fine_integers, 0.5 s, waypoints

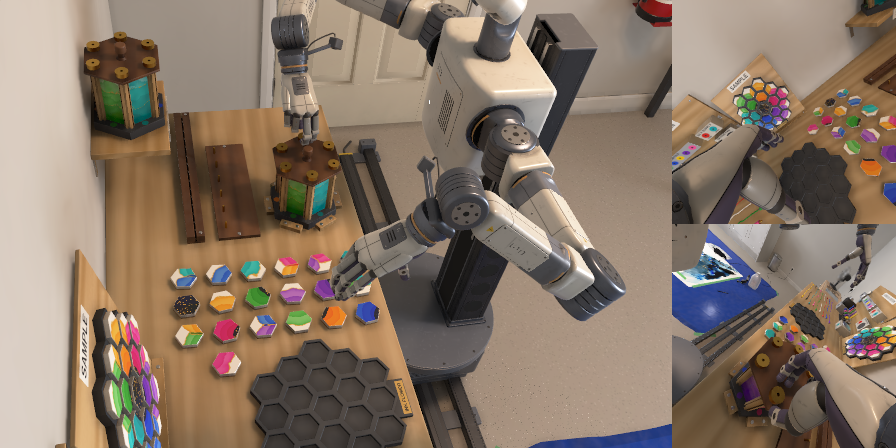R 439 -26 175, 0 -1 -100, -10 99 -1, 35, tips 15 22 124, 24 71 125, 6 71 125, -10 40 66, -21 39 60. L 429 498 308, 0 0 -100, -100 0 0, 96, tips 15 12 123, 21 -106 124, 4 -106 125, -13 -107 122, -28 -104 102. Base. Camera 723 1140 1197, -22 -64 -74, -97 21 11
43894,-2638,17486,1629,-31363,83,3460,1461,2169,12413,2397,7113,12507,610,7145,12484,-969,3983,6607,-2142,3880,5966,42945,49791,30779,22206,-22221,-21,9600,1509,1204,12307,2107,-10567,12423,401,-10620,12530,-1250,-10690,12154,-2810,-10438,10221,0,0,0

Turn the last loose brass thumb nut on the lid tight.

43894,-2638,16686,17762,-25907,-13,2502,1461,2669,12413,2397,6582,12508,609,6636,12484,-970,3992,6559,-2125,3874,5971,42841,49919,30800,22207,-22216,0,9600,1509,1204,12307,2107,-10567,12423,401,-10620,12530,-1251,-10691,12154,-2810,-10438,10221,-1,3,3
